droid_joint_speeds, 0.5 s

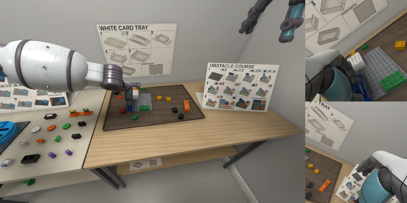R joints 134 63 -55 119 -94 106 -129, 601 -296 467, 0 0 -100, 100 0 0, 119, tips 21 -14 152, 30 130 154, 6 130 155. L joints 146 47 -123 121 55 -64 91, 717 162 91, 0 0 -100, -100 -10 0, 26, tips 22 -36 153, 29 -82 154, 6 -82 154. Torso joints 348. Base. Head 2 41. Camera 246 3 505, 75 2 -66, 3 -100 0

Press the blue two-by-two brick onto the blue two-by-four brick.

[0.00, 0.00, 0.00, 0.00, 0.00, 0.00, 0.00, 0.00, 0.000, 0.000, 0.000, 0.000, 0.000, 0.000, 0.000, 0.000, 0.000, -0.04, 0.01, -0.02, 0.01, -0.10, 0.06, -0.06, 0.91, -0.002, 0.001, 0.001, 0.000, 0.000, 0.000, 0.000, 0.000, 0.000, 0.000, 0.000, 0.000, 0.000, 0.00, 0.00]
